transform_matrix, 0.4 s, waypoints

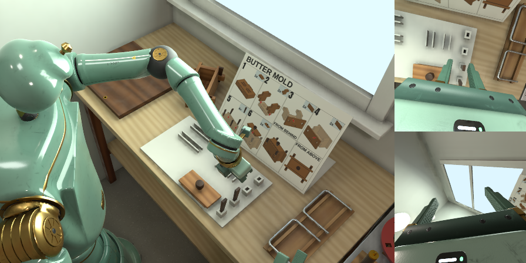R 551 -366 383, 53 59 61, 56 29 -77, 110. L 557 1 136, 28 16 -95, 51 -86 0, 36. Base. Camera 324 -617 1079, 11 64 -76, 99 -17 1
right matrix: 0.632 0.564 0.532 0.551 -0.754 0.286 0.592 -0.366 0.182 -0.775 0.606 0.383; gripper: 0.110
left matrix: 0.813 0.508 0.283 0.557 0.482 -0.861 0.163 0.001 0.326 0.003 -0.945 0.136; gripper: 0.036
base: 0.000 0.000 0.000

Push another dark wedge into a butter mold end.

right matrix: 0.632 0.564 0.531 0.551 -0.753 0.285 0.593 -0.366 0.183 -0.775 0.605 0.383
left matrix: 0.801 0.535 0.270 0.561 0.507 -0.845 0.170 -0.019 0.320 0.001 -0.948 0.126
